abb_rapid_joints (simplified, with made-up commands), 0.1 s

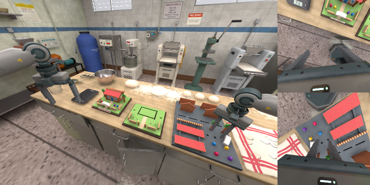R joints 101 88 -104 124 -91 87 -80, 410 -494 91, 0 1 -100, 90 45 0, 40. L joints 105 57 -87 102 -79 103 -134, 575 364 252, 0 0 -100, 0 -100 0, 128. Torso joints 750. Base. Camera 142 -9 593, 81 -7 -58, -9 -100 0
T_ROB_R: MoveAbsJ [101.4,88.3,-104.3,124.3,-91.0,87.1,-80.5], v10, fine, tool0;
T_ROB_R: g_MoveTo 40.1;
T_ROB_L: MoveAbsJ [104.6,56.8,-87.5,101.9,-79.0,102.6,-133.5], v10, fine, tool0;
T_ROB_L: g_MoveTo 128.0;
Set_torso [750.5];
Set_base [0.0,0.0,0.0];

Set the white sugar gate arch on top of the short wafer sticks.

T_ROB_R: MoveAbsJ [99.5,93.5,-103.9,119.9,-92.7,86.6,-97.4], v300, fine, tool0;
T_ROB_L: MoveAbsJ [104.5,56.8,-87.5,101.8,-79.0,102.6,-133.6], v10, fine, tool0;
Set_base [-0.1,0.0,0.0];
